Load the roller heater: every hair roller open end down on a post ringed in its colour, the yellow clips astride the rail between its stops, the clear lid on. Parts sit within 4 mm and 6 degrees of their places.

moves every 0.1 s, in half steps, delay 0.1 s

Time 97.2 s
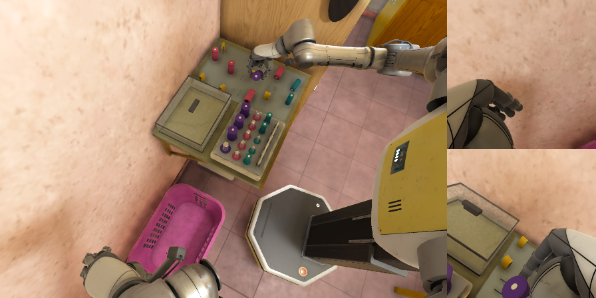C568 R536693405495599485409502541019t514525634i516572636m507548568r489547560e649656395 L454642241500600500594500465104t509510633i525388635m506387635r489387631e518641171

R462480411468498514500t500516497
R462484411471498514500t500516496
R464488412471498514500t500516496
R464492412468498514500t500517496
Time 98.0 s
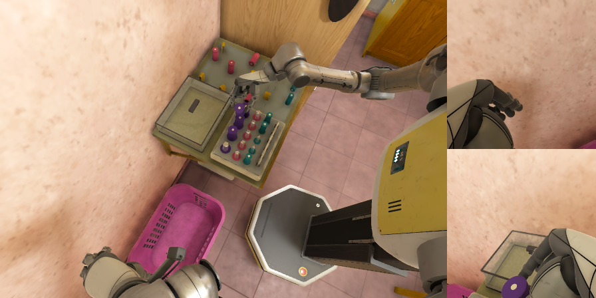C568 R518688364478578442407502538019t514525634i516572636m507548568r489547560e639670380 L453642240500600500594500465104t509510633i525388635m506387635r489387631e518641171

R467512415468498514500t500516496
R468518422468498514500t500516496
R475524442471500514500t500516496
R486526462475500512500t500516496
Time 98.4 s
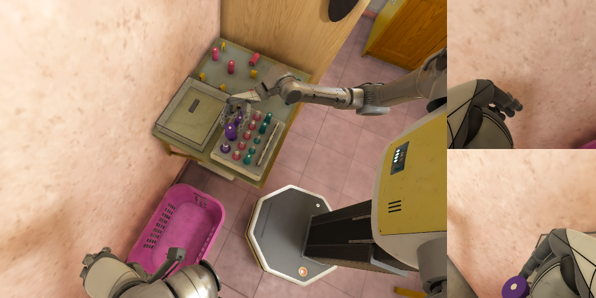C568 R509690345472559425407501536019t514525634i516572636m507548568r489547560e635676368 L453642240500600500594500465104t509510633i525388635m506387635r489387631e518641171

R495526482485500508500t500516496
R503524497494500503500t500516496i503483495
R504514501t500516496
Rt500516496
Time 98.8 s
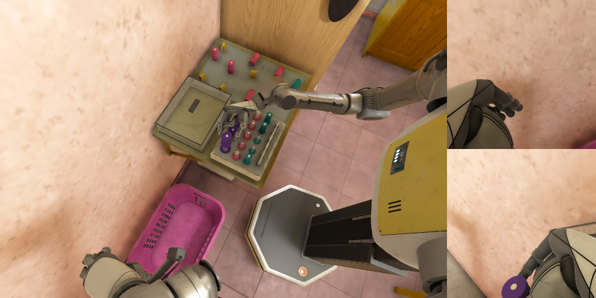C568 R508695342469550419406500535019t514525634i517572636m507548568r489547560e635677364 L453642240500600500594500465104t509510633i525388635m506387635r489387631e518641171

Rt500516496i502484495
Rt500517496
Rt500517496
R501502501503500497500t500516496
R500506503508500494500t501516496
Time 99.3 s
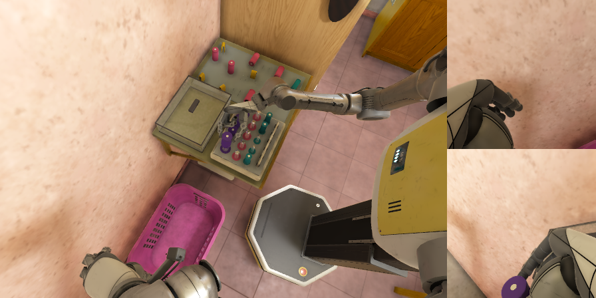C568 R508696342469551420407500536019t514525634i517572635m507548568r489547560e635677364 L453642240500600500594500465104t509510633i525388635m506387635r489387631e518641171

R500516503507500495500t501517496
R500524500504500498500t501517496
R501524499513500495500t501517496
R503518497524500492500t501517497
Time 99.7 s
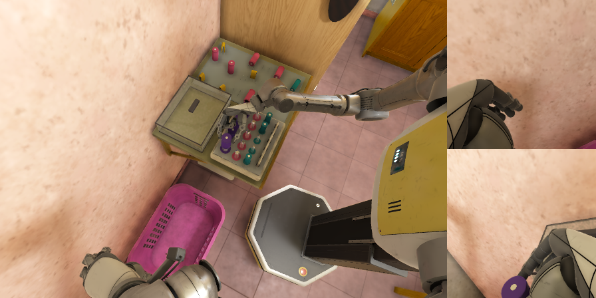C568 R507700342471556422406501535019t514525634i517572635m507548568r489547560e634678364 L453642240500600500594500465104t509510633i525388635m506387635r489387631e518641171

R501512496532500489500t501517497
R500512494535500486500t501517496
R500512494535500486500t501517496
R500512494536498487500t501517496
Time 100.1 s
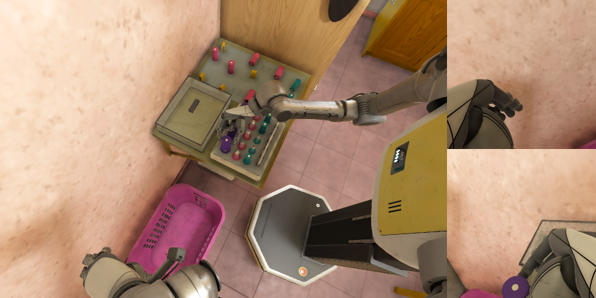C568 R507705342478575438407502536019t514525634i517572635m507548568r489547560e631679360 L453642240500600500594500465104t509510633i525388635m506387635r489387631e518641171

R501512496536498487500t501517496
R500510494536500487500t501517496
R500508494536500487500t501517496
R500504494533500487500t501517496
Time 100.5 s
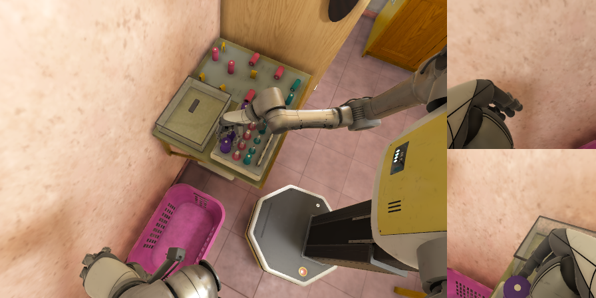C568 R507708341486591461407501536019t514525634i517572635m507548568r489547560e625681356 L453642240500600500594500465104t509510633i525388635m506387635r489387631e518641171

R500500497521500492500t501517496
Rt501517496
Rt501517496
Rt501517496
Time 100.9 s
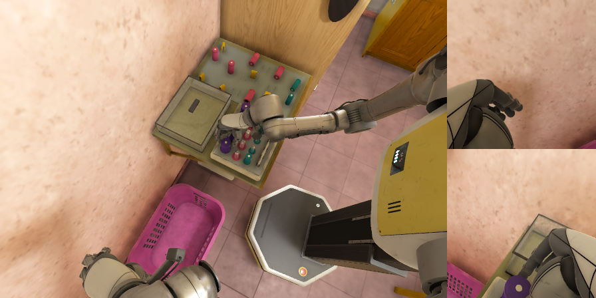C568 R507709341491596473407501536019t514525634i517572635m507548568r489547560e621681354 L453642240500600500594500465104t509510633i525388635m506387635r489387631e518641171

R504498501t501517496
Rt501517496
R504500501t501517496
R506500503t501517496
Rt501517496
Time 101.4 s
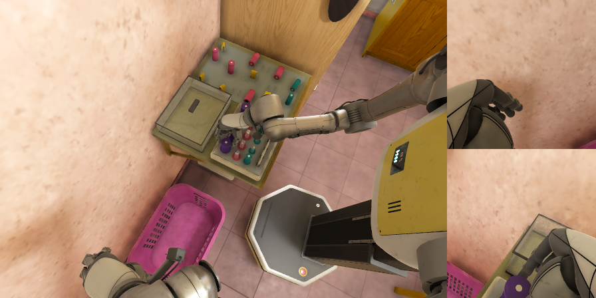C568 R507709341491596473407501536019t514525634i517572635m507548568r489547560e621681354 L453642240500600500594500465104t509510633i525388635m506387635r489387631e518641171

Rt501517496
Rt501517496
Rt501517496
Rt501509498i501492498
R504500501t500499500i500499500
R504502501i500501500
Rt500499500
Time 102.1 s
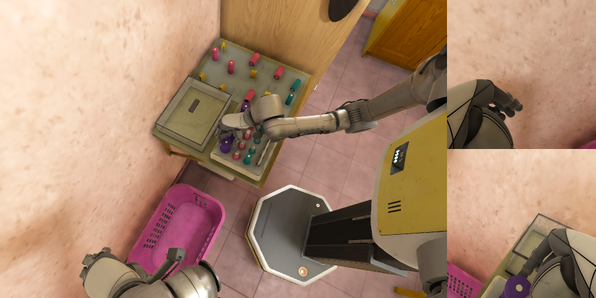C568 R507709341490596473407501536020t514525634i517573636m507548568r489547560e622681354 L453642240500600500594500465104t509510633i525388635m506387635r489387631e518641171

R503494500t500499500
R503488500t500499500i500500499
R503478503t499496500i500504500m500500501
R506468508499500501500i500506500m500499506r500498505
